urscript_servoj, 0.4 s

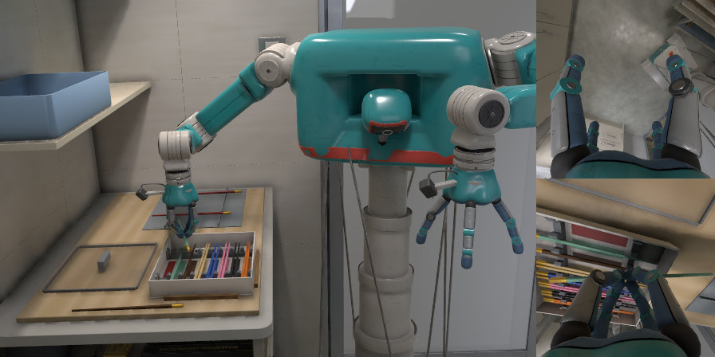R joints -8 53 -1 122 -126 100 35, 285 -440 872, 0 0 -100, -98 19 0, 6, tips 0 -9 123, 9 0 122, 0 10 122, -10 0 123. L joints 74 47 -66 89 -95 90 -34, 503 204 1010, 0 0 -100, 0 -100 0, 126, tips 0 73 123, 73 0 123, 0 -73 123, -73 0 123. Torso joints 520. Base. Camera 1394 208 1387, -89 -34 -29, -35 94 -4
servoj([-0.1395, 0.9323, -0.0104, 2.1269, -2.1974, 1.7489, 0.6063]) # right
rq_move(243) # right
set_thumb([0.000, -0.009, 0.123]) # right
set_index([0.009, 0.000, 0.122]) # right
set_middle([0.000, 0.010, 0.122]) # right
set_ring([-0.010, 0.000, 0.123]) # right
servoj([1.2904, 0.8273, -1.1572, 1.5590, -1.6572, 1.5782, -0.5983]) # left
rq_move(0) # left
set_thumb([0.000, 0.073, 0.123]) # left
set_index([0.073, 0.000, 0.123]) # left
set_middle([0.000, -0.073, 0.123]) # left
set_ring([-0.073, 0.000, 0.123]) # left
set_torso([0.520])
set_base([0.000, 0.000, 0.0000])

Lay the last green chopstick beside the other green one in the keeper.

servoj([0.0872, 0.8963, -0.1630, 1.9662, -2.2192, 1.7531, 0.8644]) # right
rq_move(255) # right
set_thumb([0.000, -0.002, 0.119]) # right
set_index([0.001, 0.000, 0.117]) # right
set_middle([0.000, 0.001, 0.118]) # right
set_ring([0.000, -0.001, 0.117]) # right
servoj([1.2895, 0.8271, -1.1577, 1.5605, -1.6574, 1.5782, -0.5968]) # left
set_base([0.000, 0.000, 0.0001])
